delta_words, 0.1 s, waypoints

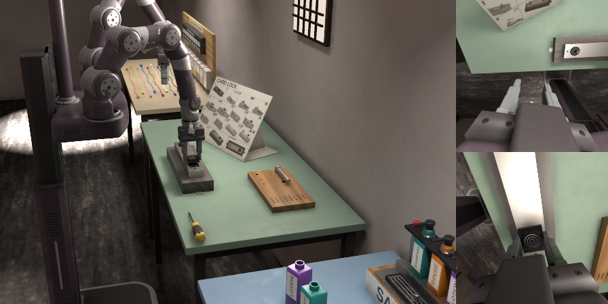R -141 833 2010, 1 100 0, 97 -1 25, 45. L -274 625 2376, 0 100 -1, 3 -1 -100, 46. Base. Camera 938, 0 38 93, 100 0 0

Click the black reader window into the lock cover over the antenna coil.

R right 3 down 4 near 9 close 10 L right 0 tipaway 0 B500500500
